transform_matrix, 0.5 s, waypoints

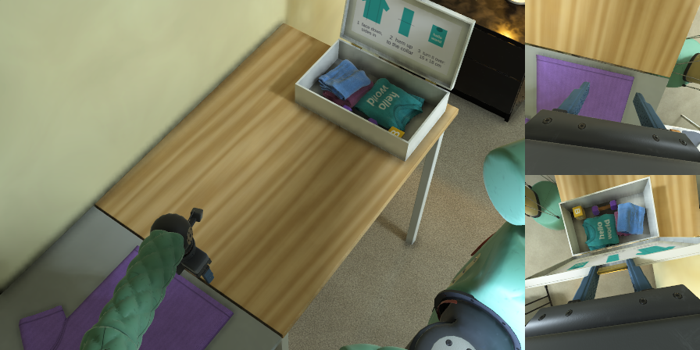R 757 -726 334, -2 34 -94, 100 7 0, 50. L 688 242 181, 1 -18 -98, -100 -7 0, 79. Base. Camera 0 697 1670, 41 -41 -81, -75 -66 -4
right matrix: -0.064 0.998 -0.018 0.757 0.939 0.066 0.337 -0.726 0.338 0.005 -0.941 0.334; gripper: 0.050
left matrix: 0.068 -0.998 0.007 0.688 -0.982 -0.068 -0.177 0.242 0.177 0.005 -0.984 0.181; gripper: 0.079
base: 0.000 0.000 0.000

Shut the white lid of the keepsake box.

right matrix: -0.064 0.998 -0.015 0.756 0.946 0.066 0.316 -0.719 0.317 0.006 -0.949 0.337; gripper: 0.048
left matrix: 0.068 -0.998 0.008 0.688 -0.981 -0.069 -0.179 0.242 0.179 0.005 -0.984 0.181
